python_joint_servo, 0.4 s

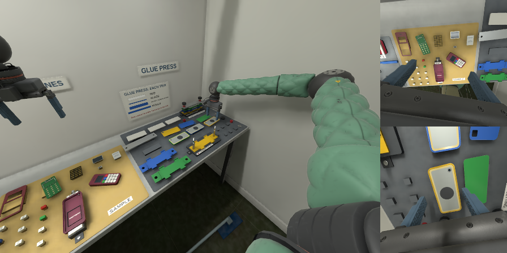R joints 108 59 -120 91 99 -75 -84, 822 -491 64, 0 0 -100, 93 38 0, 75. L joints 109 59 -89 113 106 -101 56, 677 298 322, 0 0 -100, 0 -100 0, 110. Torso joints 578. Base. Camera 144 -34 550, 75 -31 -59, -38 -92 0
right.servo_j([1.878, 1.026, -2.090, 1.584, 1.726, -1.314, -1.459])
right.gripper.move(0.075)
left.servo_j([1.904, 1.024, -1.561, 1.979, 1.844, -1.767, 0.983])
left.gripper.move(0.110)
torso.move(0.578)
base.move(0.000, 0.000, 0.000)

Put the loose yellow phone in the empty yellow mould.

right.servo_j([1.863, 1.018, -2.092, 1.555, 1.726, -1.295, -1.481])
left.servo_j([1.904, 1.024, -1.561, 1.980, 1.843, -1.766, 0.983])
torso.move(0.579)
